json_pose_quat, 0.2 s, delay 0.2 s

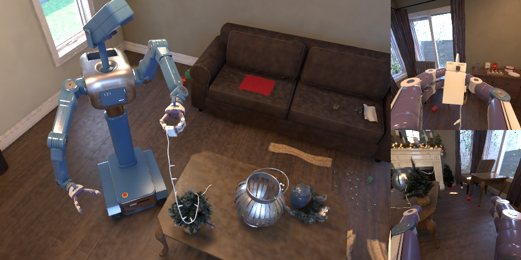R 570 -297 805, 81 56 -16, 57 -82 3, 126, tips 0 -75 146, 12 74 147, -12 74 147. L 780 176 1446, 87 -48 -6, -49 -87 -10, 31, tips 0 23 145, 12 -25 146, -12 -27 146. Camera 1674 -82 2342, -66 28 -70, 37 93 2
{"right": {"position": [0.570, -0.297, 0.805], "rotation": [0.184, -0.722, -0.237, -0.623], "gripper": 0.126, "thumb": [0.000, -0.075, 0.146], "index": [0.012, 0.074, 0.147], "middle": [-0.012, 0.074, 0.147]}, "left": {"position": [0.780, 0.176, 1.446], "rotation": [0.138, 0.696, -0.217, 0.670], "gripper": 0.031, "thumb": [0.000, 0.023, 0.145], "index": [0.012, -0.025, 0.146], "middle": [-0.012, -0.027, 0.146]}}

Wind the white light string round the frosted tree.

{"right": {"rotation": [0.184, -0.723, -0.238, -0.622]}, "left": {"position": [0.698, 0.187, 1.390], "rotation": [0.178, 0.676, -0.256, 0.668], "gripper": 0.016, "thumb": [0.000, 0.003, 0.138], "index": [0.012, -0.002, 0.137], "middle": [-0.012, -0.016, 0.143]}}
